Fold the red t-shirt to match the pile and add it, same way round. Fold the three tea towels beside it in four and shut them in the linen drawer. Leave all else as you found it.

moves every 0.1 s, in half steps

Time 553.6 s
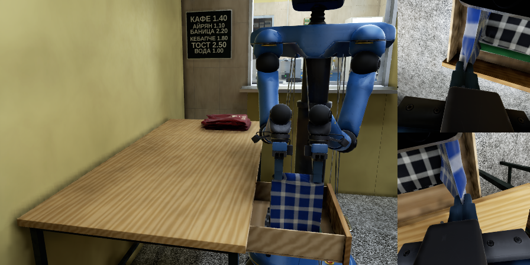C514 R572613517495597477477476406003e583591601 L604613509495597477523524594004e655594574

R494522536506500499500 L496522535505500498500
R498522536 L498524536506500499500
R503526536506500499500 L503526536506500499500
R505530537506500499500 L507528536506500499500
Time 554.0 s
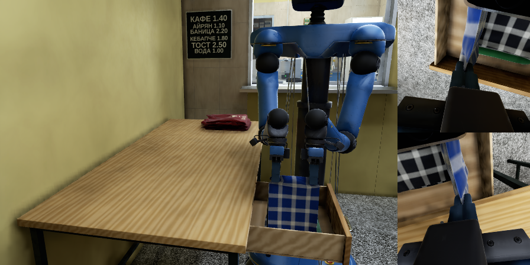C514 R572618525495598481477480405003e583595607 L604618517495598481523520595004e657597578

R508534538506500499500 L509534540
R510536542506500499500 L509538540504500500500
R510538542506500499500 L510540542506500499500
R510540542506500499500 L510540543506500499500
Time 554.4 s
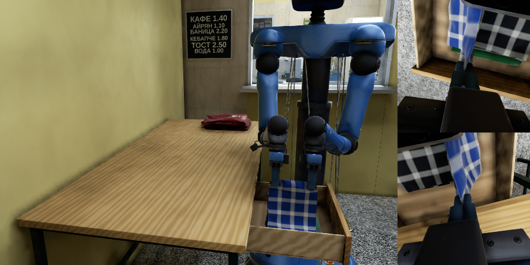C514 R574627534496599485477484404003e584599615 L606627526495599485523516596004e662600585

R510542543504500500500 L510540543506500499500
R510542543504500500500 L510542543506500499500
R509540544506500499500 L510540543506500499500
R508538542506500499500 L510540542506500499500
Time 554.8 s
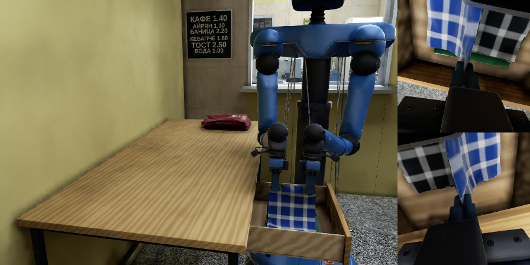C514 R576636543496599489477488403003e585603624 L609636536496599489523512597004e667603591

R510540542506500499500 L510538542504500500500
R510538542505500502500 L510538542504500500500
R510536542505500502500 L510536542505500502500
R510536543505500502500 L512536543505500502500
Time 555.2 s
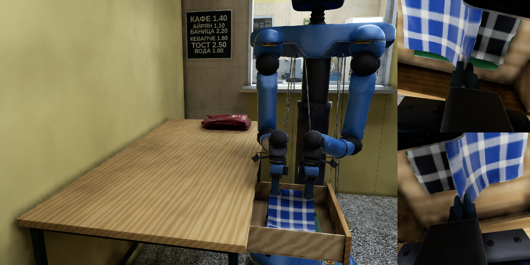C514 R579645553495600493477492403003e586605633 L611645545495600492523509597004e673605597

R510536543 L510538543505500502500
R510536542503500503500 L510538542505500502500
R509536540505500502500 L511534539505500502500
R510534537505500502500 L510532537
